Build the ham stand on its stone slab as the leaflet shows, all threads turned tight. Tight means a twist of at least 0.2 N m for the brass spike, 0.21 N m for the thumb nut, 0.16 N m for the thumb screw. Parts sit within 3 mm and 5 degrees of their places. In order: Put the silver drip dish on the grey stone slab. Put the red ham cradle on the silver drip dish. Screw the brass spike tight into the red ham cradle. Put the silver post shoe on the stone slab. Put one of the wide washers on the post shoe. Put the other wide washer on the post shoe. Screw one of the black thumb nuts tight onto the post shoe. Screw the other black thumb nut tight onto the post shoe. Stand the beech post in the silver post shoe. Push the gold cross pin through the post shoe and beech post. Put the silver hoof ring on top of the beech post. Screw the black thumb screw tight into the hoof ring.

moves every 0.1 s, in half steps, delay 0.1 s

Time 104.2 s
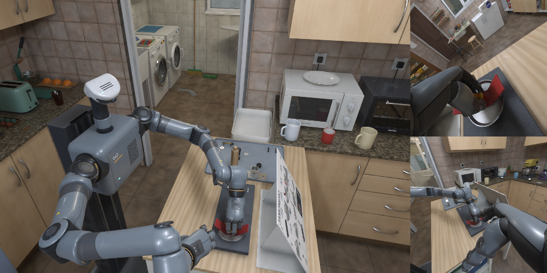C535 R484679372470577556588500547096t517487622i529606623m506607625r482607621e400668363 L524741429501600501518499598016t518469623i525436624m506436624r487460564e492697532

L500498497499588502500t500502500i500499500m500499500
L497498498500526500500t499502500i500498500m500498500
L497498498502454501500t499502500i500498500m500497500
L498500503502414501500t499501500i500497500m500496500
L498500503500404500500
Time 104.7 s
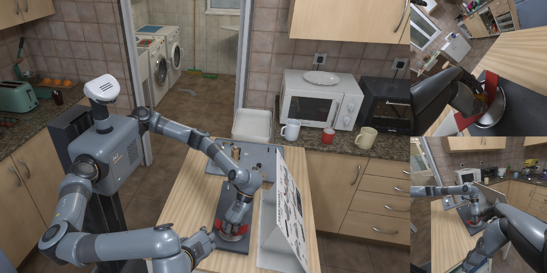C535 R484679371470577557588500547096t517487622i529606623m506607625r482607621e400668363 L524741428501600501553499585024t518474624i525434624m506434624r487460566e491694521

L496500499498400499500t499499500i500502501m500503501r500500501e494538569
L496500495497398500500
L498500496497402500500i500505500m500505500
L498500499500466500500t500492499i500504499m500502499
L500502500500546500500t502483495i499507497m500506497r500500497
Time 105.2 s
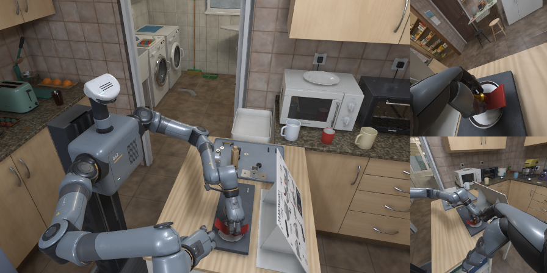C535 R484679371470577557588500547096t517487622i529606623m506607625r482607621e400668363 L524741429500600500465500594022t516474624i525435625m506435625r487460567e490703537

L503502502500590500500t503475492i499510496m500510495e508478474
L503500502500600500500t502477492r500500497
L503500500500598500500t500485496i499506499m500506498r500500499
L503498500500582500500t499498500i500502500m500502500r500500501
L501498498499560502500t499502500i500499500m500499500r500500502
